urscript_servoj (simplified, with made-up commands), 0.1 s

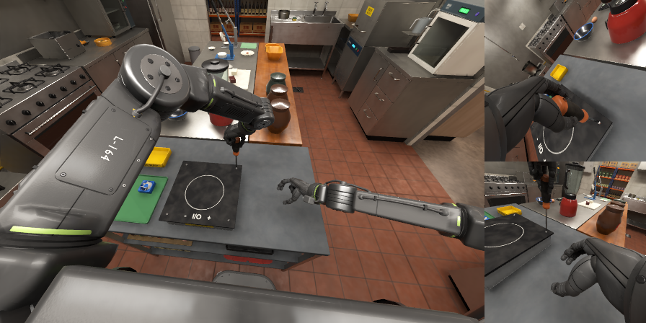R joints 67 63 -105 122 28 -24 88, 419 -117 173, -13 51 -85, 97 25 1, 44, tips 12 11 104, 20 67 105, 5 68 105, -8 34 55, -18 33 50. L joints 107 -2 -137 71 99 -80 137, 582 78 258, 0 0 -100, -31 -95 0, 26, tips 13 -18 104, 20 -57 105, 6 -57 105, -9 -36 47, -18 -35 43. Torso joints 917. Base. Head 6 51. Camera 131 5 720, 62 6 -78, 10 -99 0
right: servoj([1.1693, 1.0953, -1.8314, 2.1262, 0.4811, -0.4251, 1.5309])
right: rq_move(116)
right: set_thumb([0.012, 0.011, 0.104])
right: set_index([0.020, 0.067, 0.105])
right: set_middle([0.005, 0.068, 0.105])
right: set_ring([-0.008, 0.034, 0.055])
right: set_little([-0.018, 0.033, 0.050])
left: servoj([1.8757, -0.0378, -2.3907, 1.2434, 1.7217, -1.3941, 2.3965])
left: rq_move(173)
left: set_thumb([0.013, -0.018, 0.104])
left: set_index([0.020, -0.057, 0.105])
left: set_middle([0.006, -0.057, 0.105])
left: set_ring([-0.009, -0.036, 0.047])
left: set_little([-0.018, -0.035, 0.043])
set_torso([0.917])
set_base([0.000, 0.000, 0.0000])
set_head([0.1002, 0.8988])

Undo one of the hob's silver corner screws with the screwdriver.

right: servoj([1.1680, 1.0953, -1.8302, 2.1279, 0.4788, -0.4273, 1.5324])
right: rq_move(115)
right: set_index([0.020, 0.068, 0.105])
right: set_middle([0.005, 0.067, 0.105])
left: servoj([1.9419, 0.0532, -2.3930, 1.4599, 1.5151, -1.2192, 2.2451])
left: rq_move(221)
left: set_thumb([0.015, -0.039, 0.098])
left: set_index([0.018, -0.046, 0.102])
left: set_middle([0.005, -0.047, 0.101])
left: set_ring([-0.009, -0.035, 0.047])
set_base([0.000, 0.000, 0.0001])
